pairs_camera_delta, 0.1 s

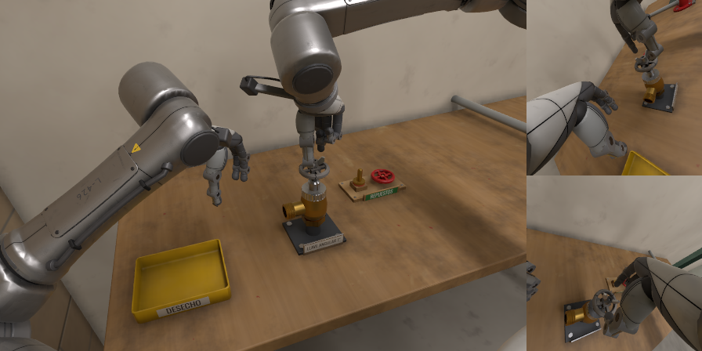R 96 -37 600, 7 83 55, 41 -53 74, 37, tips 14 17 127, 16 94 136, 7 47 80, -10 43 71. L -63 19 596, 7 83 55, -39 53 -75, 65, tips 12 -10 134, 26 -91 136, 7 -92 135, -11 -44 71. Base. Camera 510, -7 -83 -55

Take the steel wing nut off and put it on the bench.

R: position x=+0 y=+0 z=+0 grip=-7 thumb thumb_x=+2 thumb_y=+6 thumb_z=-5 index index_x=+0 index_y=-6 index_z=-7 middle middle_x=+0 middle_y=+0 middle_z=+1 ring ring_x=+0 ring_y=+0 ring_z=+1 | L: position x=+0 y=+0 z=+0 grip=+1 thumb thumb_x=+0 thumb_y=+0 thumb_z=+0 index index_x=+0 index_y=+0 index_z=+0 middle middle_x=+1 middle_y=+0 middle_z=+0 ring ring_x=+0 ring_y=+0 ring_z=+0 | base forward=+0 left=+0 turn_left=+0.0
